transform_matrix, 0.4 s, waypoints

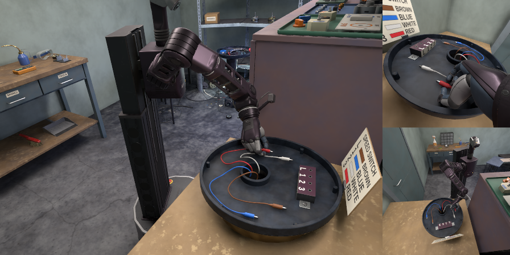R 450 -431 78, 48 -15 -87, -29 -96 0, 10, tips 15 24 90, 15 56 91, 5 37 62, -8 34 55, -18 33 50. Base. Camera 351 -1117 575, -16 85 -51, 99 14 -7
matrix: 0.830 -0.289 0.478 0.450 -0.248 -0.957 -0.149 -0.431 0.500 0.005 -0.866 0.078; gripper: 0.010; thumb: 0.015 0.024 0.090; index: 0.015 0.056 0.091; middle: 0.005 0.037 0.062; ring: -0.008 0.034 0.055; little: -0.018 0.033 0.050
base: 0.000 0.000 0.000

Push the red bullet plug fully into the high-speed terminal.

matrix: 0.830 -0.290 0.476 0.450 -0.249 -0.957 -0.148 -0.431 0.499 0.005 -0.867 0.077; gripper: 0.001; thumb: 0.015 0.029 0.090; index: 0.016 0.048 0.091; middle: 0.005 0.037 0.063; ring: -0.008 0.034 0.056
